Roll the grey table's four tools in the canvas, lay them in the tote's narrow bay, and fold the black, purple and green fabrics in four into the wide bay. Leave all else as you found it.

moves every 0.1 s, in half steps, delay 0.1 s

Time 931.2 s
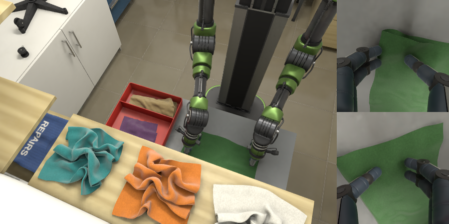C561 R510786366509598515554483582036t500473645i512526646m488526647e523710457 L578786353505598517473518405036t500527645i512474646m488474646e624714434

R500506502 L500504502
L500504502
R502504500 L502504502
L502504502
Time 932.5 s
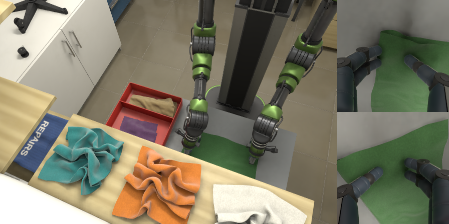C561 R509788364509598515554483583033t500475645i512526646m488526647e523709453 L578787356505599516473517405036t500527646i512474646m488474646e625714436

R499502480500496498500 L500504538
R499502480t500494501 L500504540500498500500
R501502478500496500500 L500504542
R501502478 L498504544502498500500
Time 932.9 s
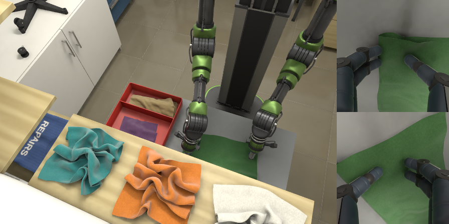C561 R509788360509598515552482584034t500475645i512526646m488526647e523708450 L578787362504599516474517405036t500528646i512474646m488474646e627714441

R504502476500496500500t500494501 L495504546502498498500
R504502474 L493504546502496498500
R506502475500496500500 L491504547
R508502475500496500500 L489504547
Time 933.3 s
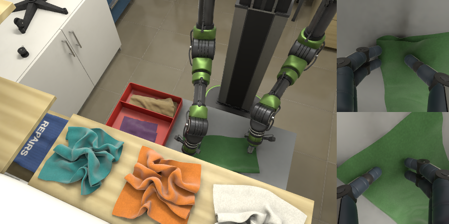C561 R509788356508599515550483585036t500473645i512526646m488526647e522706445 L577787369504599516476517404036t500528646i512474646m488474646e630714445

R510502475500496500500 L489504549502498500500
R512502473500496498500 L486504551502498500500t500499500
R514502474500496498500 L484504550502496500500
R518504476502494500500 L481504550
